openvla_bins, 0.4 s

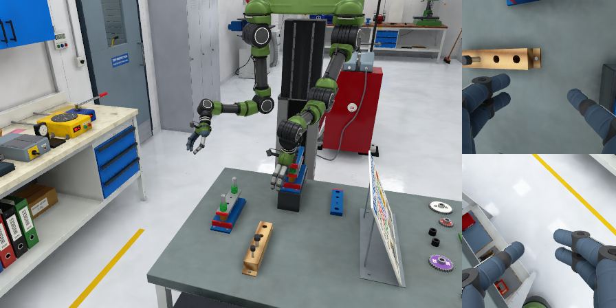R -197 -22 1830, -46 89 5, -60 -35 72, 33, tips 0 -25 145, 12 24 147, -12 25 147. L 192 124 1415, -24 96 16, 40 -5 91, 63, tips 0 41 146, 12 -40 146, -12 -39 147. Base. Camera 1760, -1 -90 -43

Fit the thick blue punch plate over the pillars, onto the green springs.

128 128 128 128 128 128 66 128 128 128 128 128 128 128 128 128 172 144 125 120 183 132 128 128 128 128 128 128 128 128 128 128 128 128 128
